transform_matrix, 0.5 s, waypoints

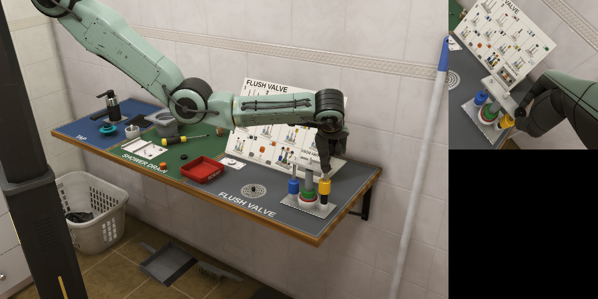R 627 -366 166, 0 0 -100, 83 56 0, 8, tips 17 36 148, 21 74 150, 8 52 83, -13 49 74. Base. Camera -185 -1135 802, 46 75 -47, 84 -55 -6
matrix: -0.556 0.831 0.000 0.627 0.831 0.556 0.002 -0.366 0.002 0.001 -1.000 0.166; gripper: 0.008; thumb: 0.017 0.036 0.148; index: 0.021 0.074 0.150; middle: 0.008 0.052 0.083; ring: -0.013 0.049 0.074
base: 0.000 0.000 0.000

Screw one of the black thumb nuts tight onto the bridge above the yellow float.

matrix: -0.212 0.977 -0.004 0.627 0.977 0.213 0.004 -0.367 0.004 -0.003 -1.000 0.166; gripper: 0.000; thumb: 0.025 0.060 0.141; index: 0.026 0.049 0.140; middle: 0.008 0.052 0.078; ring: -0.013 0.050 0.069
